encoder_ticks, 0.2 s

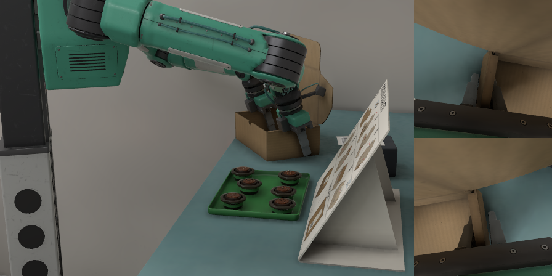R joints 74 20 -103 91 -125 66 -107, 611 -20 901, 32 5 -95, 16 -99 0, 19. L joints 45 41 -67 106 38 -82 68, 578 202 901, 33 4 -94, 15 -99 1, 16. Torso joints 764. Base. Camera 38 -1740 1475, 17 94 -29, 98 -18 -2
2891,2272,875,3082,625,2795,835,19,2558,2511,1290,3251,2485,1110,2820,16,764,0,0,2048

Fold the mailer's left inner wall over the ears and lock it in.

2902,2284,876,3112,615,2801,846,30,2565,2519,1297,3275,2486,1093,2826,30,763,0,0,2048
